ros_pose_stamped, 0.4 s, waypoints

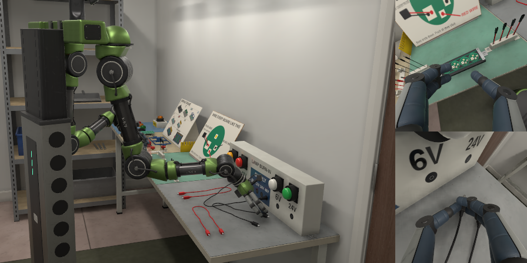R 498 -637 37, 13 -75 -65, -82 -45 36, 0, tips 0 -8 143, 12 0 143, -12 13 146. L 461 179 130, 69 -32 -65, -63 -70 -32, 35, tips 0 27 146, 12 -26 146, -12 -26 146. Base. Camera -643 -1603 692, 62 75 -22, 78 -63 3
right_pose: {position: {x: 0.4981, y: -0.6367, z: 0.0370}, orientation: {x: 0.814, y: -0.402, z: 0.246, w: 0.340}}
right_gripper: {position: 0.0000}
right_thumb: {thumb_x: 0.0000, thumb_y: -0.0080, thumb_z: 0.1428}
right_index: {index_x: 0.0115, index_y: 0.0001, index_z: 0.1433}
right_middle: {middle_x: -0.0115, middle_y: 0.0133, middle_z: 0.1459}
left_pose: {position: {x: 0.4607, y: 0.1785, z: 0.1299}, orientation: {x: 0.822, y: -0.385, z: 0.421, w: 0.000}}
left_gripper: {position: 0.0355}
left_thumb: {thumb_x: 0.0000, thumb_y: 0.0270, thumb_z: 0.1455}
left_index: {index_x: 0.0115, index_y: -0.0256, index_z: 0.1460}
left_middle: {middle_x: -0.0115, middle_y: -0.0256, middle_z: 0.1460}
base: {forward: 0.0000, left: 0.0000, turn_left: 0.000}

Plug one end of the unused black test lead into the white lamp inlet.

right_pose: {position: {x: 0.5078, y: -0.6351, z: 0.0585}, orientation: {x: 0.899, y: -0.161, z: 0.327, w: 0.241}}
right_thumb: {thumb_x: 0.0000, thumb_y: 0.0022, thumb_z: 0.1385}
right_index: {index_x: 0.0115, index_y: -0.0053, index_z: 0.1413}
right_middle: {middle_x: -0.0115, middle_y: -0.0003, middle_z: 0.1407}
left_pose: {position: {x: 0.4606, y: 0.1785, z: 0.1299}, orientation: {x: 0.821, y: -0.385, z: 0.421, w: 0.000}}
left_gripper: {position: 0.0354}
left_thumb: {thumb_x: 0.0000, thumb_y: 0.0266, thumb_z: 0.1451}
left_index: {index_x: 0.0115, index_y: -0.0260, index_z: 0.1461}
left_middle: {middle_x: -0.0115, middle_y: -0.0260, middle_z: 0.1461}
